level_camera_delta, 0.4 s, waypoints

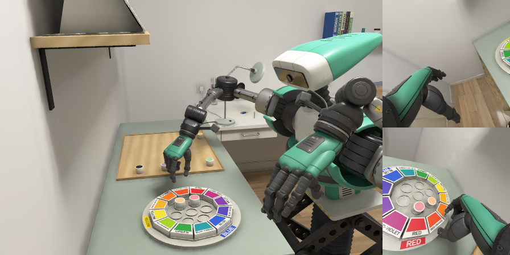R -50 485 931, 0 100 -1, -67 -1 -74, 27, tips 15 17 124, 15 76 126, 7 44 74, -10 40 63, -21 39 58. L 184 315 496, 0 100 0, 91 0 42, 96, tips 15 12 123, 21 -106 124, 4 -106 125, -13 -107 122, -28 -104 102. Base. Camera 570, -1 32 95, 100 2 0

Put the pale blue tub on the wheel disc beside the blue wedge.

R502500672501500500501t500500500m500500500r500500502l500500501 L500500500500500500500 B500500500
